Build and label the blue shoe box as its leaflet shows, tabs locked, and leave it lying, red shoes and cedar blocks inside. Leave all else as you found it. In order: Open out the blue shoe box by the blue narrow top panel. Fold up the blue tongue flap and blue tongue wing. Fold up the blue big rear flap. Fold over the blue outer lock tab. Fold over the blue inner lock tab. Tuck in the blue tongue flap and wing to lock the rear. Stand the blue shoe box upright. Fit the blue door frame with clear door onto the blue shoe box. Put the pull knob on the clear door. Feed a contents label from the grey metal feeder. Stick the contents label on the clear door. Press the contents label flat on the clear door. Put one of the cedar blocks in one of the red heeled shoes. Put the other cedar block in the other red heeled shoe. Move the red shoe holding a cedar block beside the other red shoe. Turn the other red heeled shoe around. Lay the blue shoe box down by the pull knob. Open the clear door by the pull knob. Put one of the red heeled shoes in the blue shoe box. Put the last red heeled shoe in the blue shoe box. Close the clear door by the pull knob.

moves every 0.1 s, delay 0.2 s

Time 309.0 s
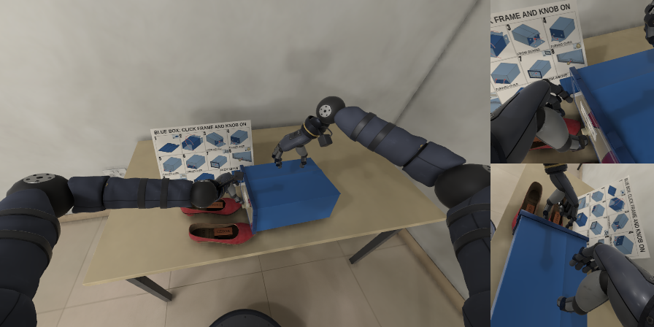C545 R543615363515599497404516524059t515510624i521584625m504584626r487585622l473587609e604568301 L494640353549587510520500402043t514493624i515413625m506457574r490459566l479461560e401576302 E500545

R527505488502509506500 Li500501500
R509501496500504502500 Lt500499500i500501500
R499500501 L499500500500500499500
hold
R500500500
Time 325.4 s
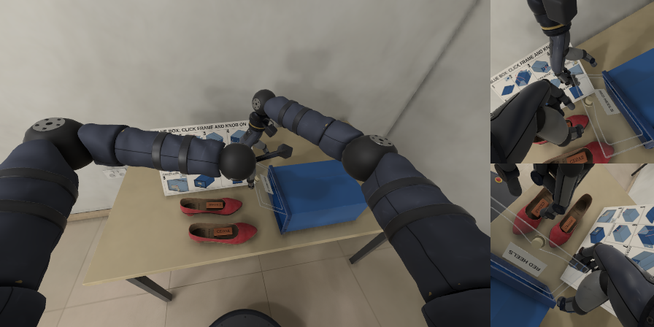C545 R512619375541591508411542483059t515510624i521584626m504584625r487585622l473587609e562564318 L503608340518598504519500402018t515476624i515430625m507456570r490459563l478461557e419552315 E500545

Lm500500502r500500502
Lm500500502r500500502l501500501
Lm500500502l501500501
L500500499
hold
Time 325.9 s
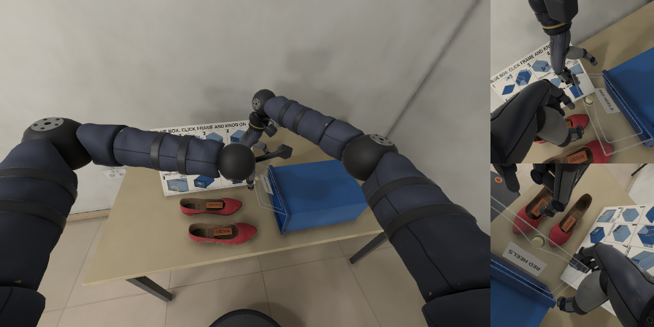C545 R512619374541591508411542483060t515510624i521585626m504584625r487585622l473587609e562563317 L503608340518598503519500402019t514477624i515429625m506457573r490460566l479461559e419552314 E500545

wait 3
Lt500504501i500496501m500500504r500501501
Lt500514502i501487502m499496521r499502514l501502505
Lt501523501i501476501m498475542r498490539l501500526
Lt501526499i504474499m497452544r497455552l497477546
Lt501519498i503483498m499444527r498439539l490443539
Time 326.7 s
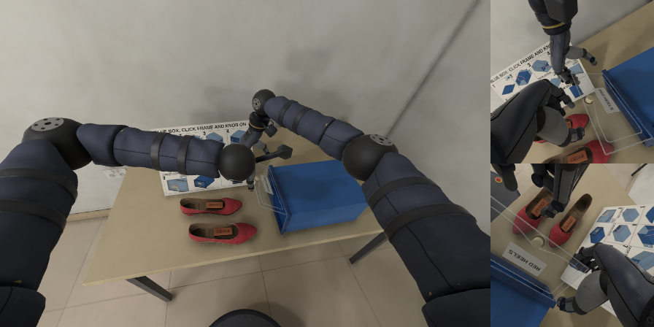C545 R512619374541591508411542483060t515510624i521585626m504584625r487585622l473587609e562563317 L503608340518598503519500402027t514482626i515424626m506457581r490461570l479461561e419552314 E500545

Lt500513497i504490497r499451515l491438515
Li503495498m501483500r501479501l496462497
Lm500494500r500488498l501486494
L497501499501500499500t500495501i501502500m500504500r500500498l502503501
L483508495502500493500t500489501i500508500m500511500r500506499
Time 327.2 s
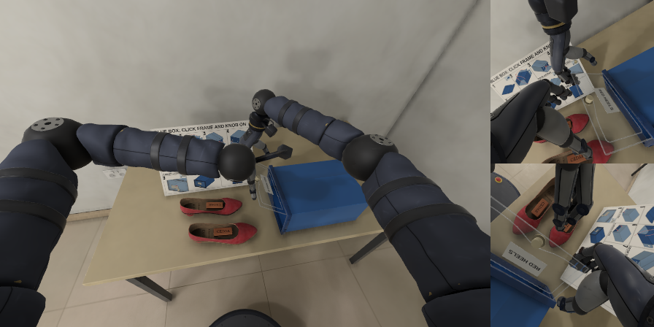C545 R512619374541591508411542483060t515510624i521585626m504584625r487585622l473587609e562563317 L503608340518598503519500402096t515511623i520398625m504397625r488401623l471401605e419552314 E500545

L467517490503501486500t500492501r500509500l500503502
L458520487503501483500t500495500i500501499m500505500r500505500
L457520487503501482500t500497500i500500499m500502500e437522456
L459520487503501483500t500495501i500499500e439519448
L461521487503501483500t500499500i500501500e446517442
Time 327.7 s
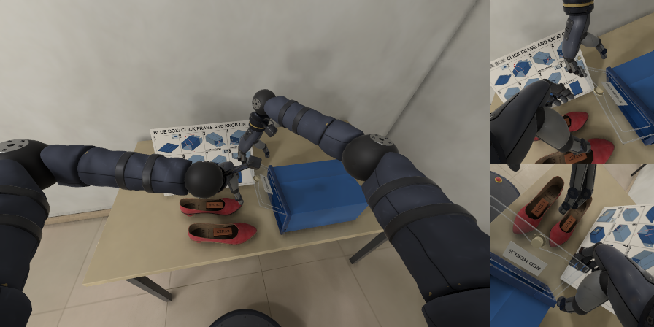C545 R512619374541591508411542483060t515510624i521585626m504584625r487585622l473587609e562563317 L492614337535594507519500402081t515502624i521406626m504406625r488406622l473406607e399560305 E500545

L461521488503500483500t500497500m500501500e453514438
L460521489503500482500t500493500i500503500m500502500e461510436
L460522489503501482500t500501500i500501500m500500499e470504440
L463523489503501483500m500499500
L472521490503501487500
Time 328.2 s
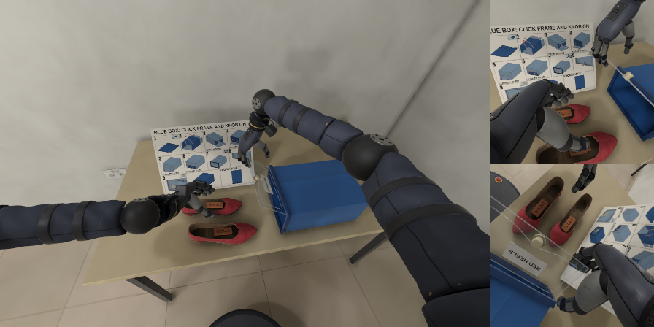C545 R512619374541591508411542483060t515510624i521585626m504584625r487585622l473587609e562563317 L471625330563576512518500402074t515496625i521407626m504407625r488406622l473405607e372568273 E500545

L481518492502500490500
L485516495501500491500
L486516495501501492500
L492512495501501493500
L496509496501500495500
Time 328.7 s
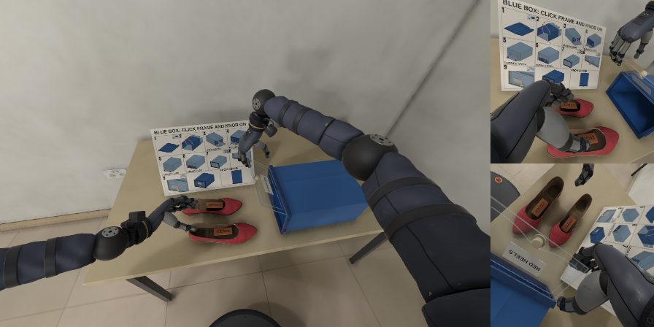C545 R512619374541591508411542483060t515510624i521585626m504584625r487585622l473587609e562563317 L457635326580559513517500401078t515499625i521407626m504406625r488406622l473405607e365572253 E500545

L496508498501500497500
L495507499501500497500
L494506498501500497500
L494507498500500497500
L495507498500500496500
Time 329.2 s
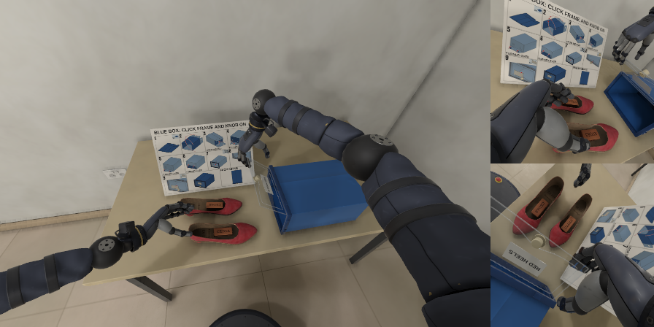C545 R512619374541591508411542483060t515510624i521585626m504584625r487585622l473587609e562563317 L453640324585551513515500401078t515499625i521407626m504406625r488406622l473405607e366583241 E500545

L495507498501499497500
L495507498501499497500
L495507499501500497500
L490515496501500494500e522529476
L482528493501500488500e538543468
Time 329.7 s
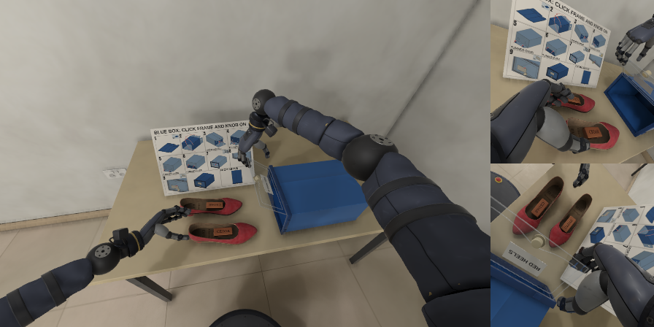C545 R512619374541591508411542483060t515510624i521585626m504584625r487585622l473587609e562563317 L450644323588546514516500401078t515499625i521407626m504406625r488406622l473405607e372595229 E500545

L482527492502500487500e538538474
L491513495e520518489
hold
hold
hold
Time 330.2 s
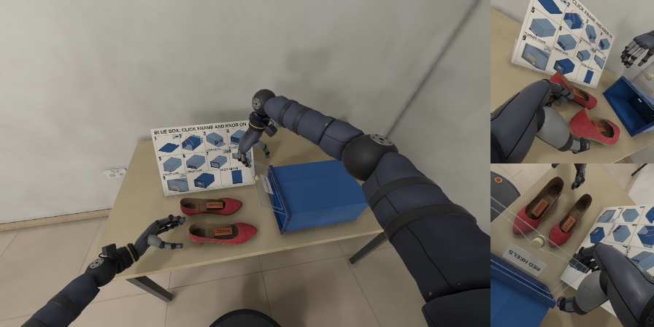C545 R512619375541591508411542483060t515510624i521585626m504584625r487585622l473587609e562563318 L444653320594531515515500401078t515499625i521407626m504406625r488406622l473405607e387611217 E500545

hold
L509504502500501500500
L518509504
L522510505
L522510504500501500500
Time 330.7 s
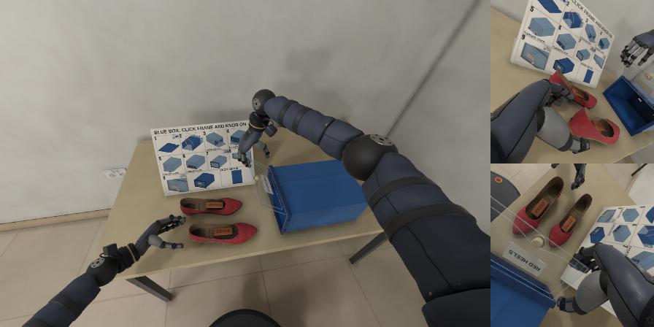C545 R512619374541591508411542483060t515510624i521585626m504584625r487585622l473587609e562563318 L445654320594531514515500401078t515499625i521407626m504406625r488406622l473405607e387611218 E500545

L521510504
L519509504
L512505503
L504502501
hold
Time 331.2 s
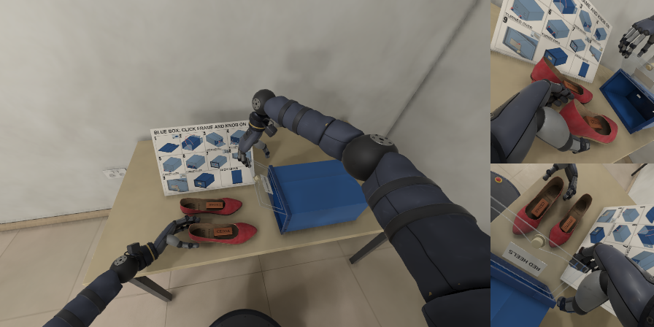C545 R512619374541591508411542483060t515510624i521585626m504584625r487585622l473587609e562563317 L457660323594531513514500401078t515499625i521407626m504406625r488406622l473405607e392617222 E500545

hold
Lt500498500i500502500m500504500r500504500l500509502
Lt500497500i500503500m500505500r500505500l500511502
Li500503500m500505500r500505500l500509501
Lt500497500i500503500m500505500r500505500l500506500
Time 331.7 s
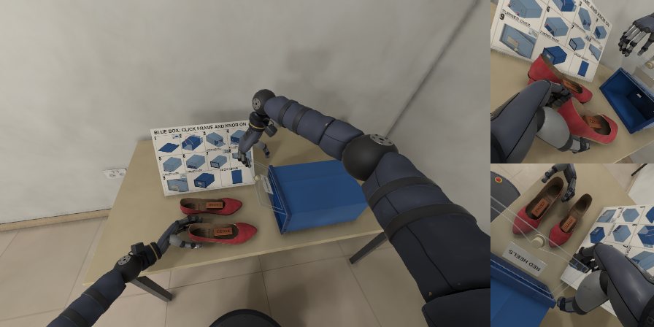C545 R512619374541591508411542483060t515510624i521585626m504584625r487585622l473587609e562563317 L458660323594531513514500401075t515498625i521408626m504408625r488408622l473411609e393617223 E500545

Lt500497500i500503500m500505500r500505500l500506500
Lt500497500i500503500m500505500r500505500l500506500
Lt500497500i500504500m500505500r500505500l500506500
Lt500497500m500505500r500505500l500506500
Lt500497500i500504500m500505500r500505500l500506500
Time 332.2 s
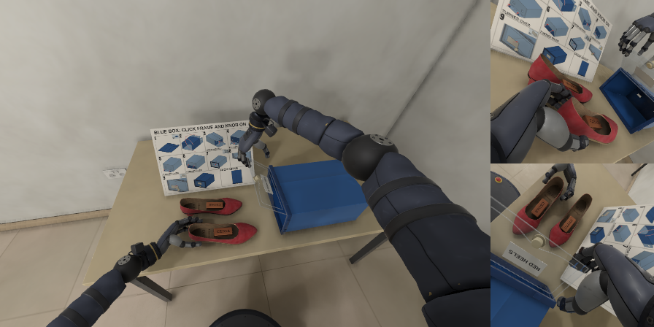C545 R512619374541591508411542483060t515510624i521585626m504584625r487585622l473587609e562563317 L458660323594531513514500401064t515494625i521413626m504416625r488416622l473423609e393617223 E500545

Lt500496500i500504500m500505500r500505500l500505500
Li500504500m500505500r500505500l500505500
Lt500496500i500504500m500505500r500505500l500505500
Lt500495500i500505500m500501500r500505500l500505500
Lt500495500i500505500r500505500l500505500
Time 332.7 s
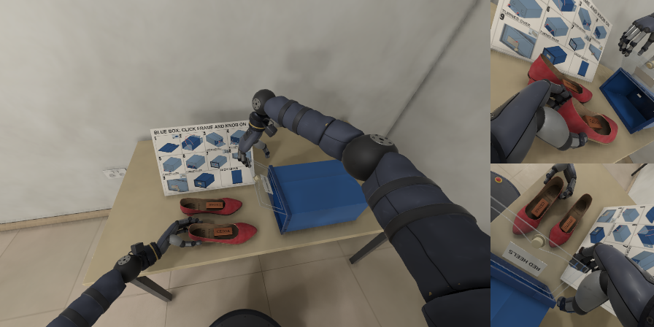C545 R512619374541591508411542483060t515510624i521585626m504584625r487585622l473587609e562563317 L458660323594531513514500401053t515489625i521419626m504424626r488424622l472431609e393617223 E500545

Lt499500500i500506500r500502500l500505500
Li500506500r499500500l500505500
Li500506500r500499500l500505500
Lt501487498i500505499m500503499r500502500l500491500
Lt502467493i500513497m500508498r500504499l501489500
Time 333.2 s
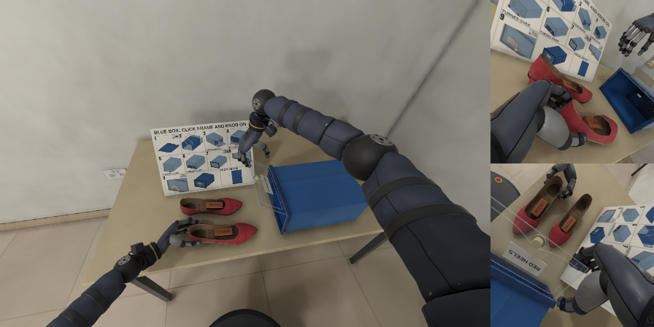C545 R512619374541591508411542483060t515510624i521585626m504584625r487585622l473587609e562563317 L458660323594531513514500401048t515489625i521426626m504424626r487427622l472439609e393617223 E500545

Lt504452484i500522493m500512496r500506498
Lt505451481i499527491m500512496r501508498
Lt505452481i499530490m500515496l500502500
Li499530490m500515496
hold
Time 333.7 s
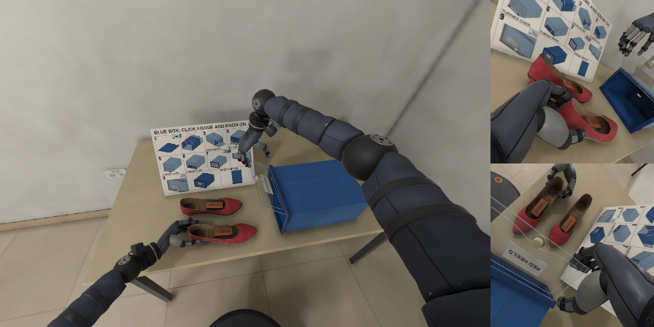C545 R512619374541591508411542483060t515510624i521585626m504584625r487585622l473587609e562563317 L458660323594531513514500401038t515481624i521427626m504428624r488428621l473429609e393617223 E500545

Lr500507498l500502500
hold
Ll500502500
hold
L500500501
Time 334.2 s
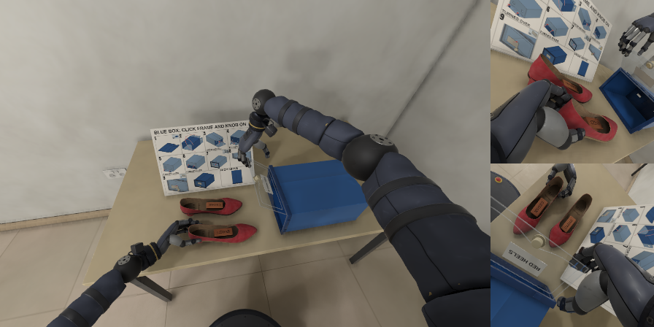C545 R512619374541591508411542483060t515510624i521585626m504584625r487585622l473587609e562563317 L458660323594531513514500401037t515481624i520429625m503429625r487430621l473432609e393617223 E500545

hold
hold
hold
L500489500501500495500
L502480501501500490500
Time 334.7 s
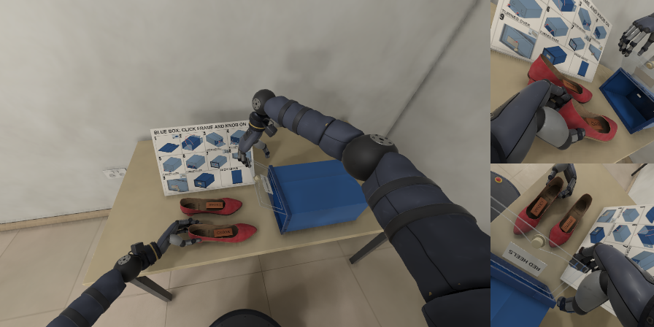C545 R512619374541591508411542483060t515510624i521585626m504584625r487585622l473587609e562563317 L458660323594531513514500401037t515481624i520429625m503430625r487430621l473433609e393618223 E500545

L512483507501499491500
L524489514501498495500e514512509
L529492518501498496500
L527493517501498497500
L516496510500498498500
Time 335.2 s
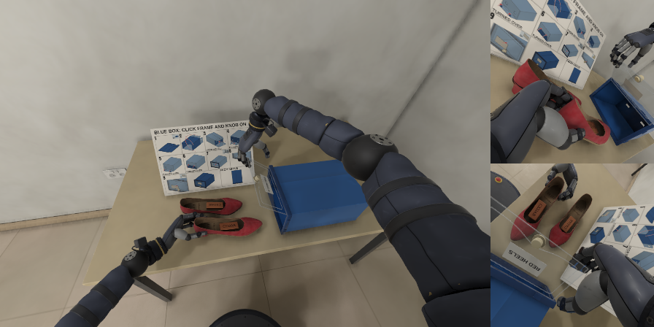C545 R512619374541591508411542483060t515510624i521585626m504584625r487585622l473587609e562563318 L463653326597520515515500401037t515481624i520429625m503430624r487431621l473433609e396620224 E500545

hold
hold
L500499499
L504499501
L521500504t503454480m501512496r500505500e504503511
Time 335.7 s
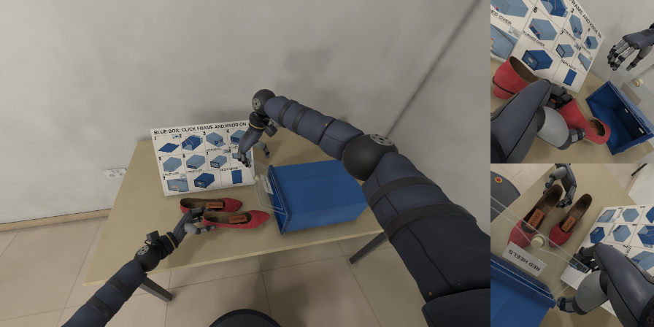C545 R512619374541591508411542483060t515510624i521585626m504584625r487585622l473587609e562563317 L470652331597518517517500402037t516481624i520429625m503430624r487431621l473433609e400623228 E500545

L539501507
L547502509500501499500
L548501509
L548501509t504454481r501507498
L547501509500501500500
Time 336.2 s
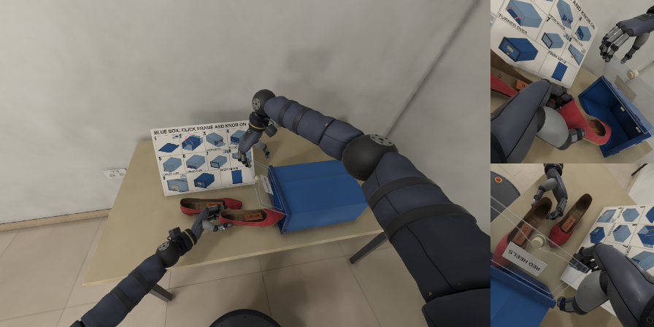C545 R512619374541591508411542483060t515510624i521585626m504584625r487585622l473587609e562563317 L487653334597517516516500401036t515481624i520429625m503430624r487430621l473433609e404626235 E500545

L544501509
L542501509500501500500
L541501509
L539500509500502499500
L538500509
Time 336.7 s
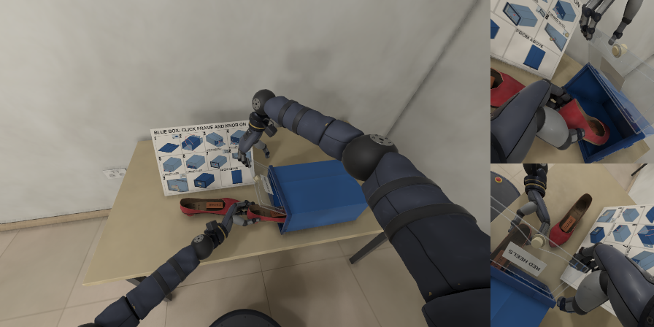C545 R512619374541591508411542483060t515510624i521585626m504584625r487585622l473587609e562563317 L512654339597518515515500401036t515481624i520429625m504430624r487431621l473433609e418631247 E500545

L537500509500501500500
L534501508500501500500
L530503507
L527503506
L525504505
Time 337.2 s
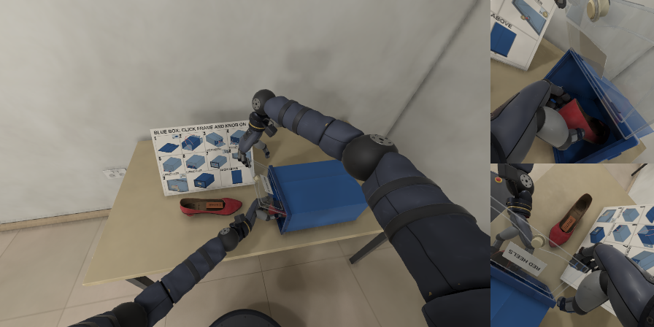C545 R512619374541591508411542483060t515510624i521585626m504584625r487585622l473587609e562563317 L532655344598517512512500401036t515481624i520429625m504430624r487431621l473433609e434633257 E500545

L522504504
L520504503500500500500
L516505503500500501500
L511505502
L505502501
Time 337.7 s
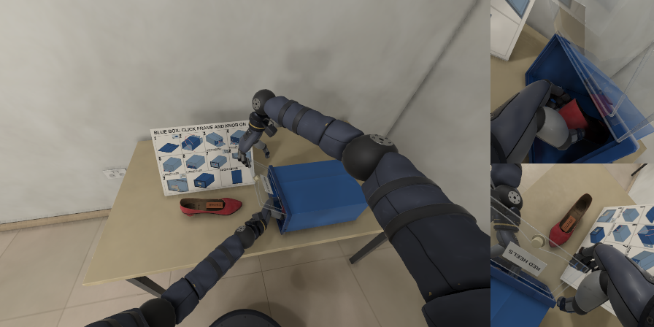C545 R512619374541591508411542483060t515510624i521585626m504584625r487585622l473587609e562563317 L545657347598518512512500401036t515481624i520429625m504430624r487431621l473433609e449633259 E500545

L501500500500500500500
Lr500505499
hold
hold
hold
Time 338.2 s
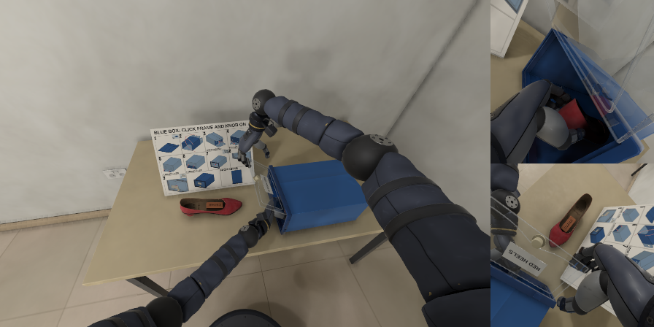C545 R512619374541591508411542483060t515510624i521585626m504584625r487585622l473587609e562563317 L547658348597519512512500401036t515481624i520429625m504430624r487431621l473433609e453632259 E500545

L500500499500500500500t501475494i500515497m501506499r500503500
Lt500501500i500501500m500501500r500501500
Lt500501500i500499500m500499500r500499500l500498500
Lt500501500i500497500m500497500r500497500l500497500
Lt500501500i500496500m500496500r500496500l500495500
Lt500505499i500493499m500492500r500492500l500488500
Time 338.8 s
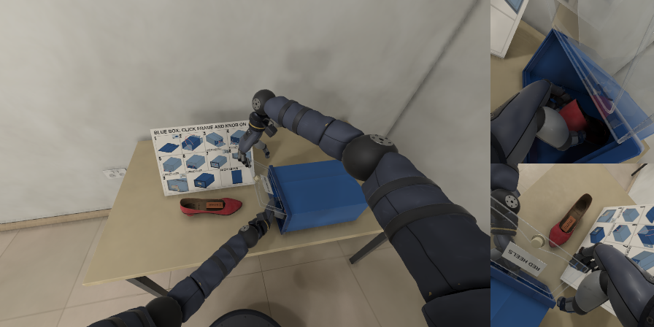C545 R512619374541591508411542483060t515510624i521585626m504584625r487585622l473587609e562563317 L547658348597519512512500401043t515485624i520427626m504428624r487429621l473432609e453632259 E500545

Li500493499m500491500r500493500l500489500
Lt500502500i501497500m500495501r501495500l500491500
Lt500498500m500500501
hold
Lr500499500
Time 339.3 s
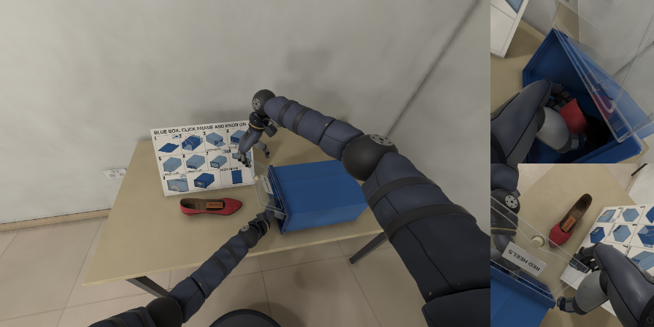C545 R512619374541591508411542483060t515510624i521585626m504584625r487585622l473587609e562563317 L547659347597519512512500401055t515489624i521419625m504419625r487421622l472419609e453632259 E500545

hold
L493498499t500499501
L479496497
L469494495
L467494493
L465493492500500500500
